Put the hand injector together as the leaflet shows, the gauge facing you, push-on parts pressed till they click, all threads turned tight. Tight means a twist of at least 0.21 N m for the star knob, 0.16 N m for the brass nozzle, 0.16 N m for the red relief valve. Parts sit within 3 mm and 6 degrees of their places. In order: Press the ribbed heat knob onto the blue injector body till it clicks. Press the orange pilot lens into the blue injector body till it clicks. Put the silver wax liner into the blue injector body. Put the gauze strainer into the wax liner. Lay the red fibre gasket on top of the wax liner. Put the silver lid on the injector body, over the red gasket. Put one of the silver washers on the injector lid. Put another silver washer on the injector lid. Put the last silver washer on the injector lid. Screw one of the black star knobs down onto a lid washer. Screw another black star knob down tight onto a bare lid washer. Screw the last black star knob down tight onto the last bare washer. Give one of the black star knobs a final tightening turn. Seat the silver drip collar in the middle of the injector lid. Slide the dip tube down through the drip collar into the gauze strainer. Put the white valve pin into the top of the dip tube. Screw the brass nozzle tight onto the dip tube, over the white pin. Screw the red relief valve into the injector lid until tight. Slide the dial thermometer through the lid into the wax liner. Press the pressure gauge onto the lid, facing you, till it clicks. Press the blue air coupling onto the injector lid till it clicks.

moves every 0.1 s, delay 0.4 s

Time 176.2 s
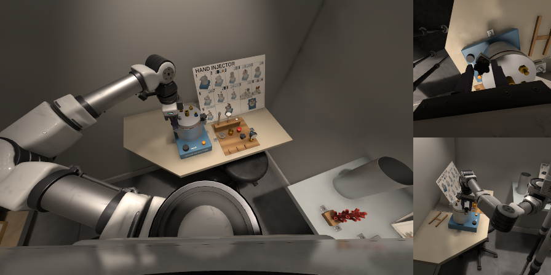C555 R470612344500600499450501587036e419553270 E499555

R500500500500440500500e501497499
R500500500500440500500e499501499
R500500500500440500500e498505500
R500500500500440501500e499502500
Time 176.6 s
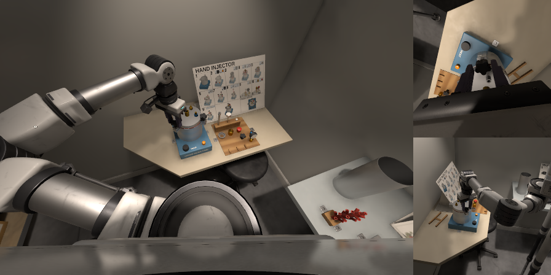C555 R470611344500600500402500521036e421546269 E499555

R500500499500440501500
R500500500500440500500e499501499
R500499500500440500500e499501499
R500500500500449500500
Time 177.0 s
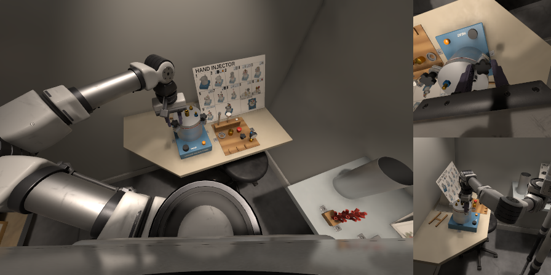C555 R470612344501600500413500450036e421547269 E499555

R500500500500470501500
R500500500
hold
hold
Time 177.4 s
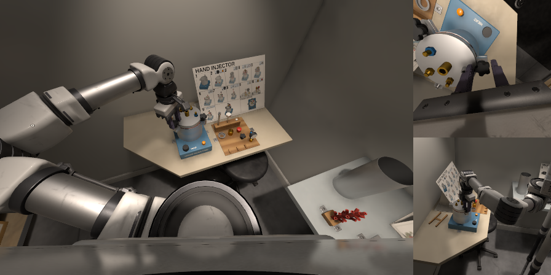C555 R470611344501600500486500401036e421546268 E499555

R500500500500500500463
hold
hold
hold
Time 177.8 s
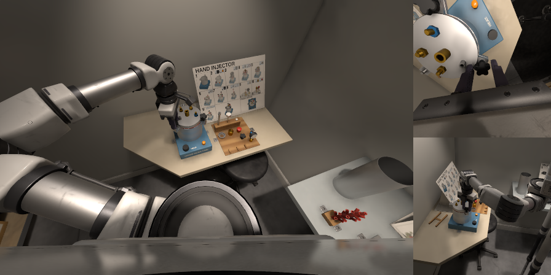C555 R470611344500600500495500400036e421544268 E499555

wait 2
R500500501500508500500
R500500501500528499500
R499500501500546499500
R499500501500554499500
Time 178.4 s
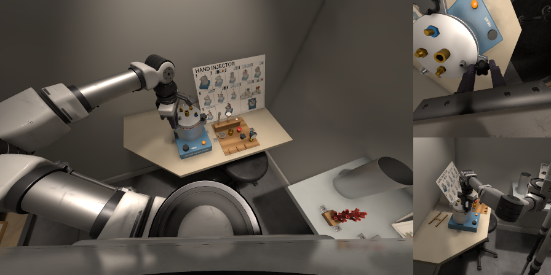C555 R470611344500600500495500400030e421544268 E499555

R499500501501556500500
R499500502501556500500
R499500502500556500500e496519504
R499500503500556500500
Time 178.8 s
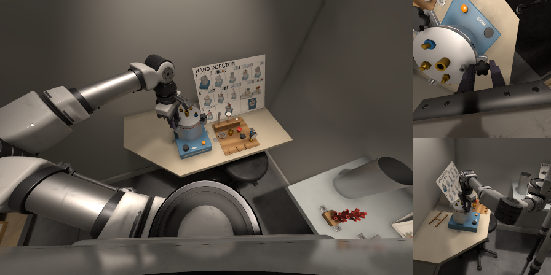C555 R470611344501600500454500411030e420549269 E499555

R500500503500556499500
R500500503501556499500
R500500503501556499500
R501500503501556499500
